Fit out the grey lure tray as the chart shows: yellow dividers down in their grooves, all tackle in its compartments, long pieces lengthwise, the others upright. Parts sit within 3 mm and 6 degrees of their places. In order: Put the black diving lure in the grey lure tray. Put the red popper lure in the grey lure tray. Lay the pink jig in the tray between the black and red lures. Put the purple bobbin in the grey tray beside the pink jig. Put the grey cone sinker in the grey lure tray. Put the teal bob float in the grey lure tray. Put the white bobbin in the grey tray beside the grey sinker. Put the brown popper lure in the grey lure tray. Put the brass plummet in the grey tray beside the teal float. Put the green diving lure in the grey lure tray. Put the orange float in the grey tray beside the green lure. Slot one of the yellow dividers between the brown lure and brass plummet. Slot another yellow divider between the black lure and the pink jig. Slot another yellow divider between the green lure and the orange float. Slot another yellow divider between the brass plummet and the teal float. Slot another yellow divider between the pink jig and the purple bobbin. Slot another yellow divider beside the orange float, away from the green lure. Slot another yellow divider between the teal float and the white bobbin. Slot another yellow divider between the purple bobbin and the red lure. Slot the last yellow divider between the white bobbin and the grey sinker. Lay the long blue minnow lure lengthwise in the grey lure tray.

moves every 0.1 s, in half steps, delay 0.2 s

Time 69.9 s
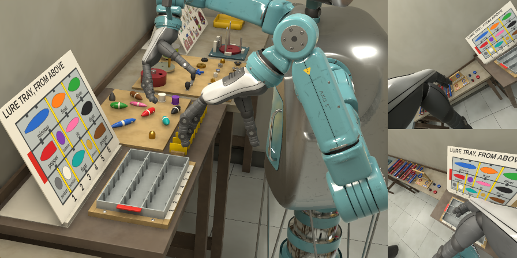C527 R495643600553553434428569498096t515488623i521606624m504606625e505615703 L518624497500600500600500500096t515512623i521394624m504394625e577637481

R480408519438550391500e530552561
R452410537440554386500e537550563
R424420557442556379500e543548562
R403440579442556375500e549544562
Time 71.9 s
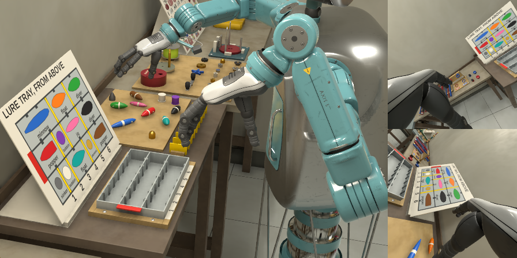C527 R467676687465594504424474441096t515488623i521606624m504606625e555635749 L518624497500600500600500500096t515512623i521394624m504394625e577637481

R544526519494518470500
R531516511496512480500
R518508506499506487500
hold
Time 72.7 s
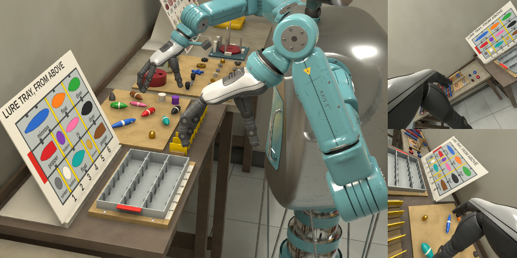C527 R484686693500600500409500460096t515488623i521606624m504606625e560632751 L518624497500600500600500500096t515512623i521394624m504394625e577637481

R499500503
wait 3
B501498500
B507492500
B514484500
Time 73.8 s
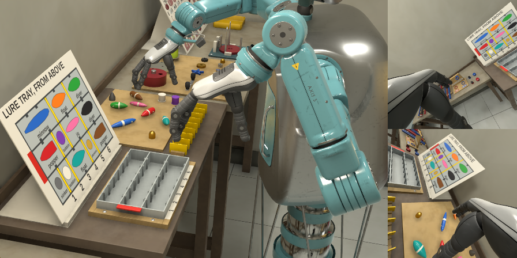C527 R478686699500600500409500459096t515488623i521606624m504606625e556632756 L513624503500600500600500500096t515512623i521394624m504394625e572637487

hold
hold
hold
hold
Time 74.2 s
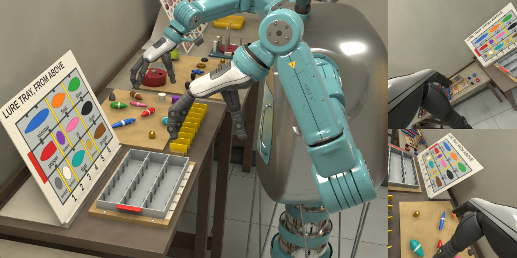C527 R478685700500600500409500459096t515488623i521606624m504606625e555632757 L513624503500600500600500500096t515512623i521394624m504394625e571637488

hold
hold
hold
hold
hold
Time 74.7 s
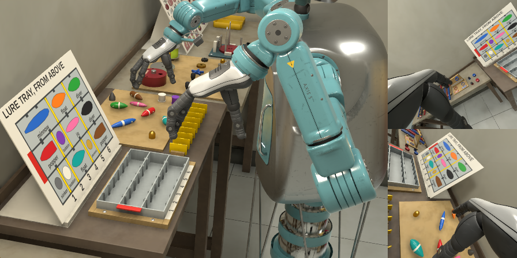C527 R478686700500600500409500459096t515488623i521606624m504606625e555632757 L513624504500600500600500500096t515512623i521394624m504394625e571637488

Ri499500500m500490500
Ri497500500m500465493
Ri495500500m501445471
Ri495500500m502452457
Rm502475462
hold
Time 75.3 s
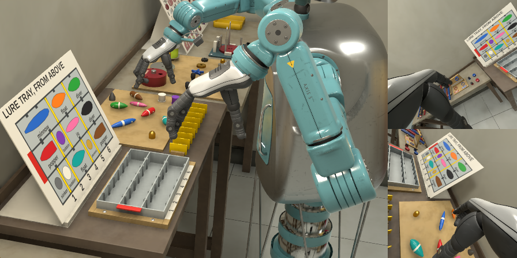C527 R478686700500600500409500459078t515488623i517605624m505558607e555632757 L513624504500600500600500500096t515512623i521394624m504394625e571637488

Rm500498493
Rm500499495
Rm500500496
hold
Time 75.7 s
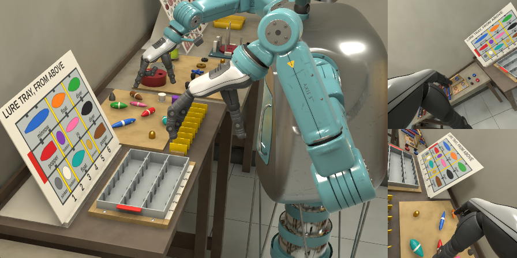C527 R478686700500600500409500459071t515488623i515605624m506544578e555632757 L513624504500600500600500500096t515512623i521394624m504394625e571637488

hold
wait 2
R508506510500496500500t500503501i500491502
R518512518500488500500t500509502i500486502
R527516528500478500500t500511501i500485501
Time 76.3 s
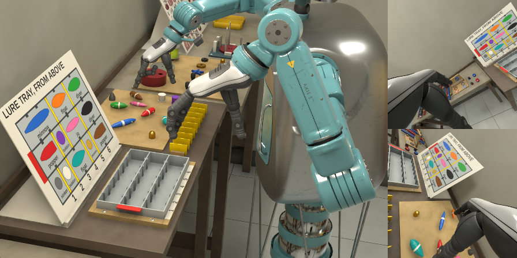C527 R478686700500600500409500459072t515488623i515605624m506544574e555632757 L513624504500600500600500500096t515512623i521394624m504394625e571637488

R531520533500468500500t500512500i500495500
R534522536500464500500t500510500i500496500
R535526538498462501500t500505500i500493500m500500499
R532528536498460501500i500499500m500499500
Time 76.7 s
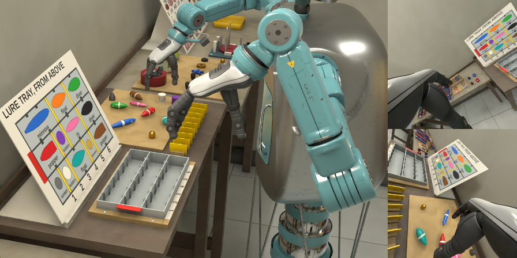C527 R483689705500600500416500446052t515500625i515590625m506544574e562628758 L513624504500600500600500500096t515512623i521394624m504394625e571637488

R530532535498460501500t500505500i500496500m500499500
R528538532500460500500t500501500i500502500m500500501
R526542526500460500500
R518540518500464500500
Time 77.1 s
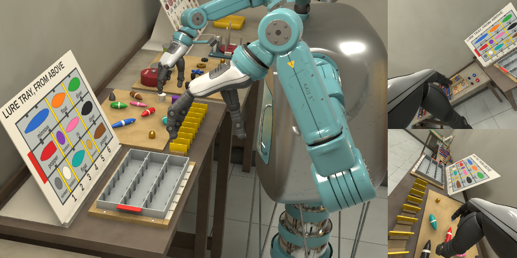C527 R490695713499600499434498425044t515505625i515587626m506543574e567625759 L513624504500600500600500500096t515512623i521394624m504394625e571637488

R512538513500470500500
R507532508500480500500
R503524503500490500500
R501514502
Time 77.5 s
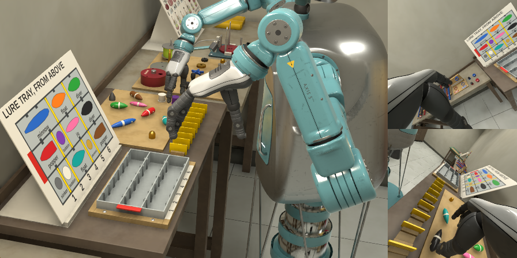C527 R494703717499600498455498411044t516506625i515588626m506544575e565627759 L513624504500600500600500500096t515512623i521394624m504394625e571637488

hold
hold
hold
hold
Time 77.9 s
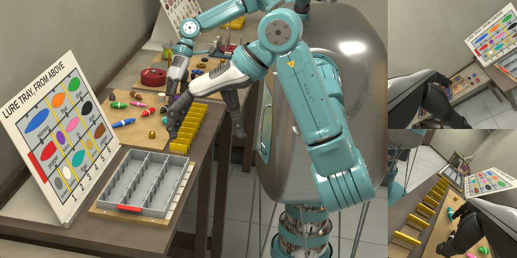C527 R494706718499600498459498409044t516506625i515588626m506544575e564629758 L513624504500600500600500500096t515512623i521394624m504394625e571637488

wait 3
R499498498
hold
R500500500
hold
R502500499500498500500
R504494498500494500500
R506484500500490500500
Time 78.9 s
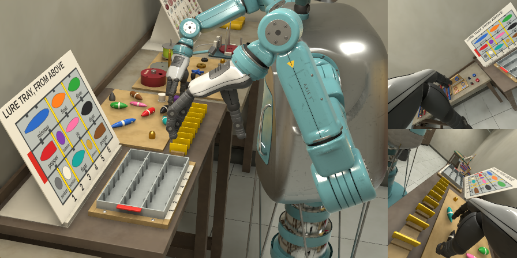C527 R494706718499600498459498409044t516506625i515588626m506544575e564629758 L513624504500600500600500500096t515512623i521394624m504394625e571637488

R510476498500482500500
R512472497500474500500
R514468497500468500500
R514468497500466500500
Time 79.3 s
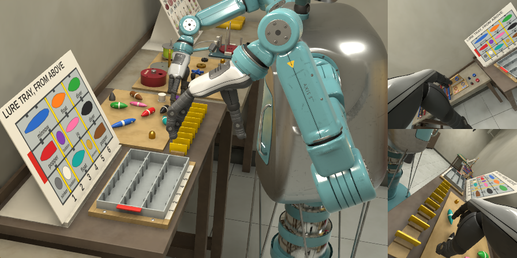C527 R496703717499600498467498406044t516506625i515588626m506544575e564628759 L513624504500600500600500500096t515512623i521394624m504394625e571637488

R514468497500468500500
R514470497499470498500
R512476497499478498500
R508482499502486499500
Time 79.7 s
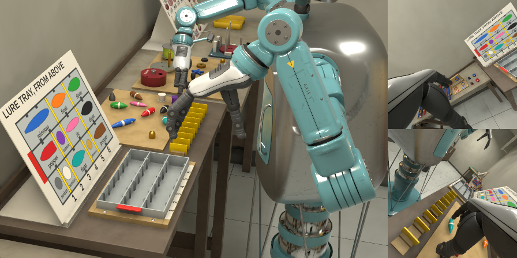C527 R499697717499600498490498401044t516506625i515588626m506544575e563628758 L513624504500600500600500500096t515512623i521394624m504394625e571637488

R504490500
R500496500500498500500
R500500500
hold
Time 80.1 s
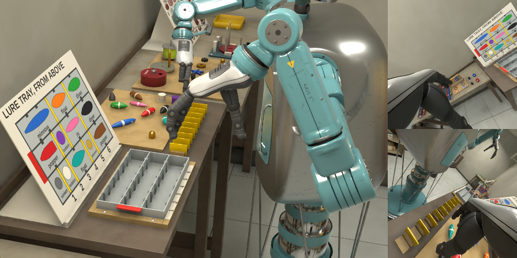C527 R501692716500600498502498400044t516506625i515588626m506544575e563628758 L513624504500600500600500500096t515512623i521394624m504394625e571637488

hold
hold
R502494499500496500500
R506486500500490500500
R510476498500480500500
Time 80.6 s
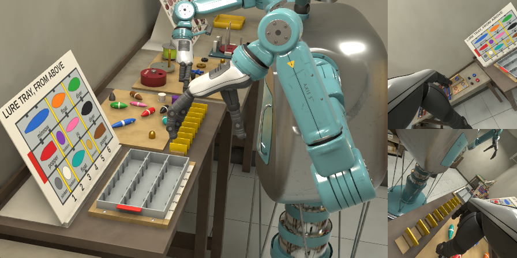C527 R501692716500600498502498400044t516506625i515588626m506544575e563628758 L513624504500600500600500500096t515512623i521394624m504394625e571637488

R512472497500472500500
R514468497500468500500
R516468496499466498500
R514468497499468498500
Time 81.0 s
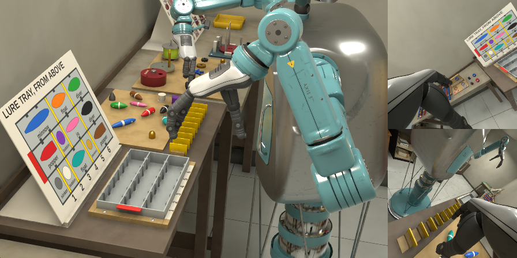C527 R502688716500600498515498401044t516506625i515588626m506544575e562628758 L513624504500600500600500500096t515512623i521394624m504394625e571637488

R512470497502470499500
R510476498502478499500
R510482498500486500500
R506490500500492500500
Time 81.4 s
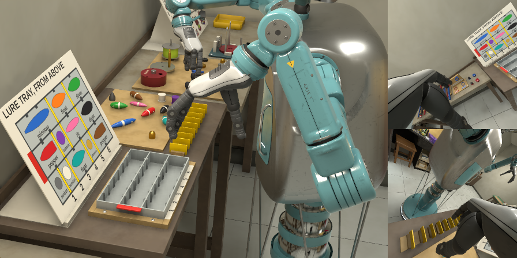C527 R506681715500600498538498407044t516506625i515588626m506544575e559629758 L513624504500600500600500500096t515512623i521394624m504394625e571637488

R502496499
hold
hold
hold
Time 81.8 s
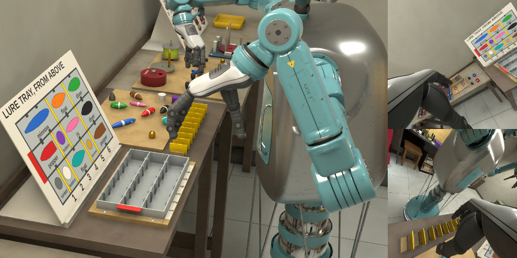C527 R507679715500600498544498410044t516506625i515588626m506544575e559629758 L513624504500600500600500500096t515512623i521394624m504394625e571637488

R488508503500506500500
R476516505500512500500
R468522507499522498500
R463524509500530500500
R461528510500536500500
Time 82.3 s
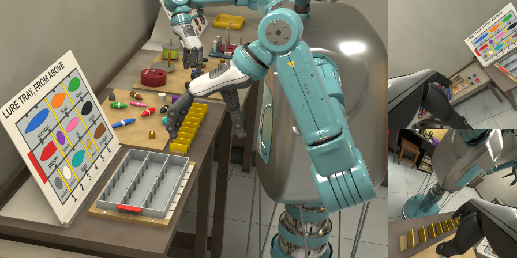C527 R504680715501600498541498409044t516506625i515588626m506544575e557630758 L513624504500600500600500500096t515512623i521394624m504394625e571637488

R460530508500538500500
R460534508500540500500
R463536509501540502500
R466540507501540502500
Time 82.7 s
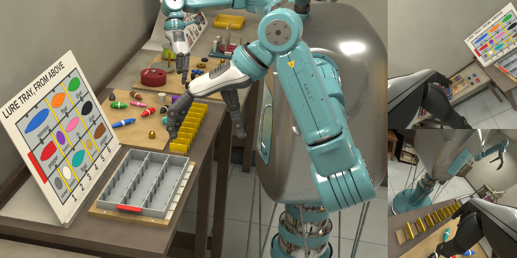C527 R496686717501600498517498401044t516506625i515588626m506544575e556632757 L513624504500600500600500500096t515512623i521394624m504394625e571637488

R470540506499538503500
R476544505498538501500
R481546506500538500500
R486544503501534502500
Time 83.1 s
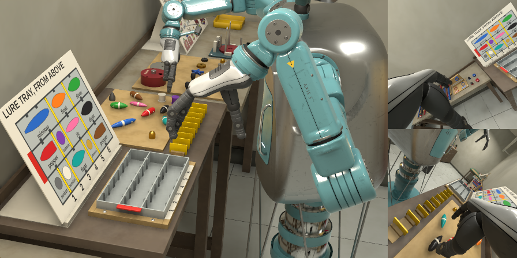C527 R489694719500600498488498401044t516506625i515588626m506544575e556633757 L513624504500600500600500500096t515512623i521394624m504394625e571637488

R492538501501526502500
R496530502501516502500
R498522501500510500500
R500512500
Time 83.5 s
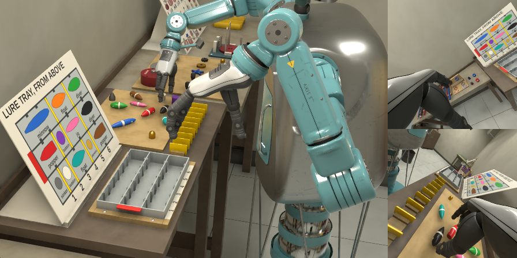C527 R486704720500600498464498407044t516506625i515588626m506544575e557634757 L513624504500600500600500500096t515512623i521394624m504394625e571637488

hold
hold
hold
hold
R499510498
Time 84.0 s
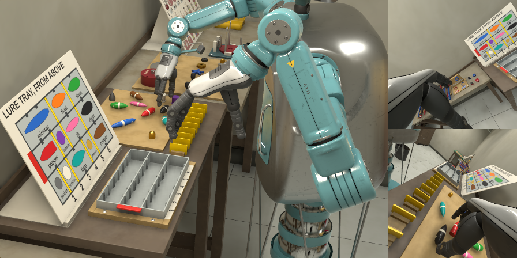C527 R486707720500600498460498408044t516506625i515588626m506544575e557634757 L513624504500600500600500500096t515512623i521394624m504394625e571637488

R499520498501500502500
R500530500
R500534500t500501500i500498500
R500532500t500502500m500500499
R500522500t500506500i500494500m500500497
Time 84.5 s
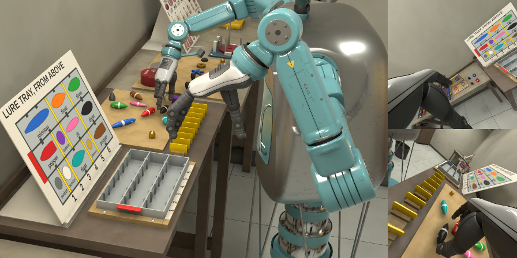C527 R485710720499600498460498408044t516506625i515588626m506544575e556635757 L513624504500600500600500500096t515512623i521394624m504394625e571637488

R500512500t500499500i500500499m500500499
Rt500503500i500496500
Rt500498500i500503500m500500501
Rt500501499i500497500m500500501
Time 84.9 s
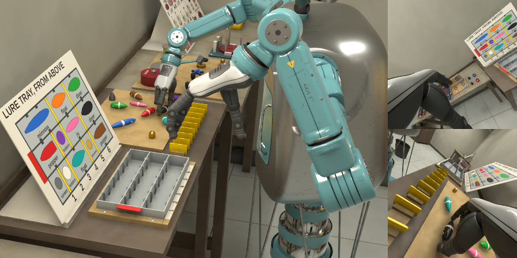C527 R485715720499600498460498408039t516509625i515583625m506544573e555638757 L513624504500600500600500500096t515512623i521394624m504394625e571637488

Rt500503500i500495500
Rt500504500i500495500
Rt500505500i500495500
Rt499500500i500499500
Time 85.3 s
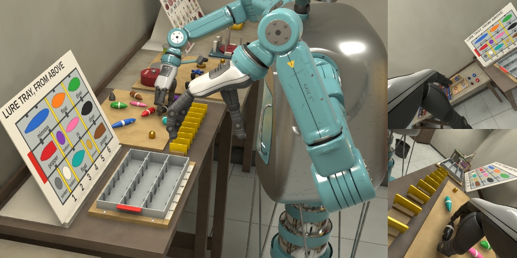C527 R485715720499600498460498408037t516510624i515580625m506543574e555638757 L513624504500600500600500500096t515512623i521394624m504394625e571637488

Rt500504500i501495500m500500499
Rt500507500i500493500m500500497
hold
Rt500508499i500492499m500500497
Rt501508499m500500497
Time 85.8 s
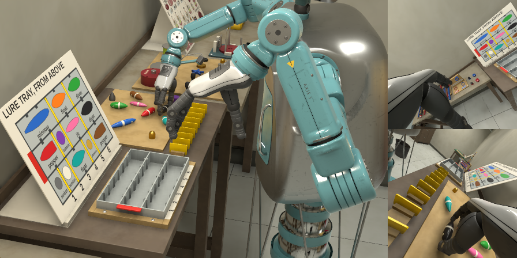C527 R485715720499600498460498408035t515511625i515579626m506544573e555638757 L513624504500600500600500500096t515512623i521394624m504394625e571637488

Rm500500497
R500498500m500500497
R500486500
R501472497m500500497
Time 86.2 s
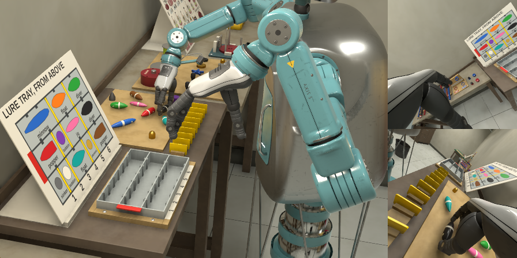C527 R485715720499600498460498408034t515512624i515578625m506544569e555638757 L513624504500600500600500500096t515512623i521394624m504394625e571637488

R500456485
R498446468
R498458438500496500500m500501498
R497476408500494500500e476508495
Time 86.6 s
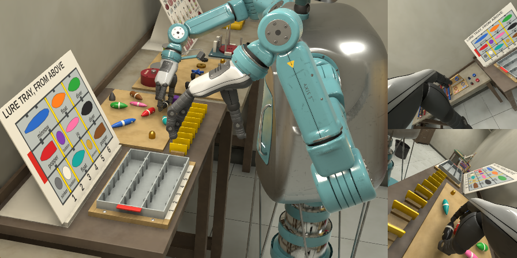C527 R486710718499600498460498408034t516512624i515578625m506544566e557635757 L513624504500600500600500500096t515512623i521394624m504394625e571637488

R496490391498492501500e459516489
R496496389498492501500
R498500389500492500500
R496498389500494500500
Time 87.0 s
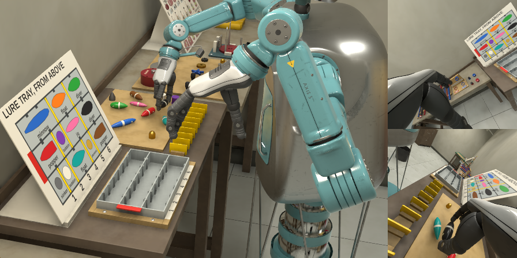C527 R485704701499600498464498407034t516512624i515578625m506545564e552636756 L513624504500600500600500500096t515512623i521394624m504394625e571637488

R496498389498494501500
R498500389498492501500
R498500390500492500500
R496500391500492500500e427528448
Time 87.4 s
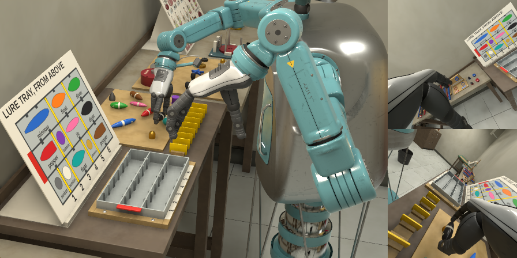C527 R484704677499600498468498405034t516512624i515578625m506545564e540644751 L513624504500600500600500500096t515512623i521394624m504394625e571637488

R498500389498492501500
R496498389498492501500
R496500391500494500500
R498502395500494500500
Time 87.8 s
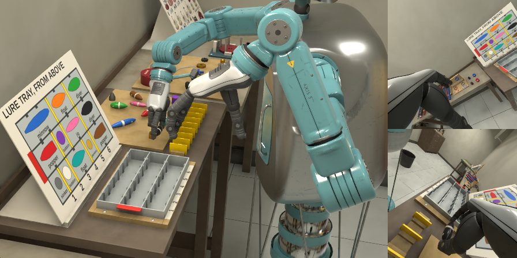C527 R483704657499600498474498404034t516512624i515578625m506545564e524650740 L513624504500600500600500500096t515512623i521394624m504394625e571637488

R499506408498494501500
R498508427
R499512455
R499512477
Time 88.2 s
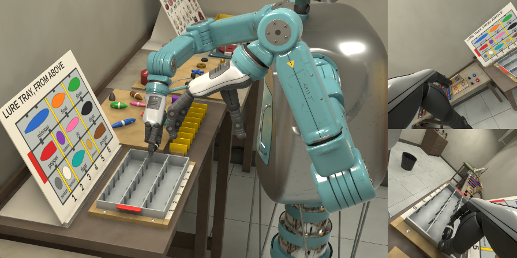C527 R483704634500600498479498402034t516512624i515578625m506545564e512656724 L513624504500600500600500500096t515512623i521394624m504394625e571637488

R501508491
R501504497
hold
Rt499508499i501492499
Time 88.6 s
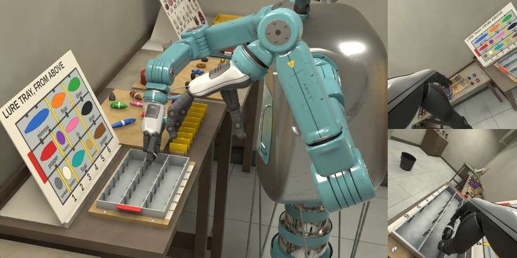C527 R483706625500600498479498402034t516512624i515578625m506545564e510658718 L513624504500600500600500500096t515512623i521394624m504394625e571637488

hold
hold
R503512501
R503526503
